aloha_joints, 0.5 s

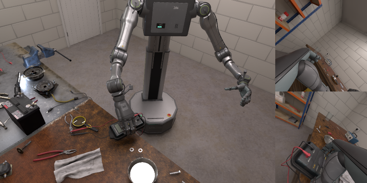R joints 51 23 48 -141 68 149, 862 -323 980, 0 0 -100, 88 47 0, 100, tips 19 -1 148, 25 116 149, 5 116 150, -15 115 145, -32 110 128. L joints 11 35 77 130 -37 -11, 689 379 1043, 34 -94 -1, -93 -34 -11, 114, tips 18 13 147, 25 -124 148, 5 -124 149, -15 -125 145, -33 -123 122. Torso joints 866. Camera 1544 -342 1843, -74 7 -66, 6 100 4
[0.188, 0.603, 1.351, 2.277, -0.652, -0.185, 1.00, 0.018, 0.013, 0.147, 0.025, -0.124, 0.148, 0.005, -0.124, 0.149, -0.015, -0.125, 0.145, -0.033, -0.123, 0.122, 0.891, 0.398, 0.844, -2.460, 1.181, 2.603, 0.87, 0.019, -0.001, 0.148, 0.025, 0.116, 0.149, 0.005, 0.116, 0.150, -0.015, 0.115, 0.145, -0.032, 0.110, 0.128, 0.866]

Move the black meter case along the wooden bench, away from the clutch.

[0.187, 0.600, 1.348, 2.278, -0.654, -0.190, 1.00, 0.018, 0.013, 0.147, 0.025, -0.124, 0.148, 0.005, -0.124, 0.149, -0.015, -0.125, 0.145, -0.033, -0.123, 0.122, 0.890, 0.397, 0.846, -2.461, 1.179, 2.604, 0.74, 0.019, 0.040, 0.146, 0.024, 0.091, 0.151, 0.005, 0.106, 0.150, -0.014, 0.110, 0.145, -0.033, 0.114, 0.127, 0.816]
